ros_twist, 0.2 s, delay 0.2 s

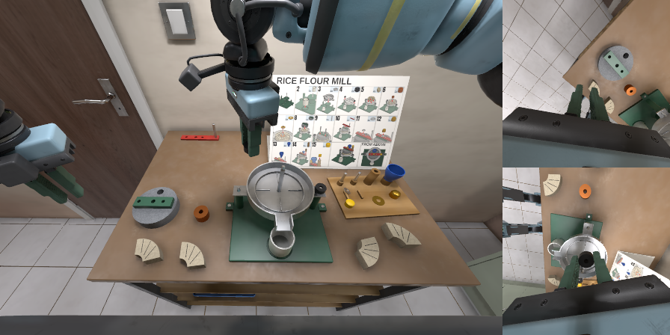R 461 3 246, 0 0 -100, 93 37 0, 26. L 375 339 201, 0 0 -100, 51 -86 0, 15. Base. Head 0 47. Camera 183 1 476, 68 0 -73, 0 -100 0

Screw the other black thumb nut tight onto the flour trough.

right_twist: {linear: {x: 0.001, y: 0.021, z: -0.165}, angular: {x: -0.01, y: 0.00, z: 0.02}}
right_gripper: {position: 0.022}
left_twist: {linear: {x: 0.000, y: 0.000, z: 0.000}, angular: {x: 0.00, y: 0.00, z: 0.00}}
left_gripper: {position: 0.015}
cmd_vel: {linear: {x: 0.000, y: 0.000}, angular: {z: 0.00}}
head: {pan: 0.00, tilt: 0.00}
